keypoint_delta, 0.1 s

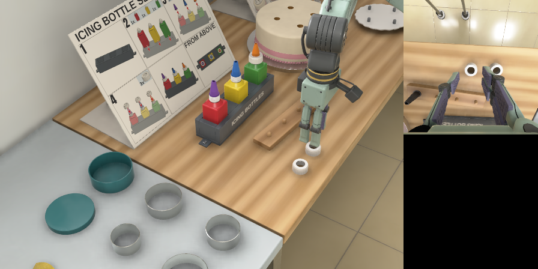R 211 802 903, 0 100 0, -55 0 -84, 48. Base. Camera 869, -4 66 75, 100 5 0

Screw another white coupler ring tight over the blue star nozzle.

R499521500 B500500500
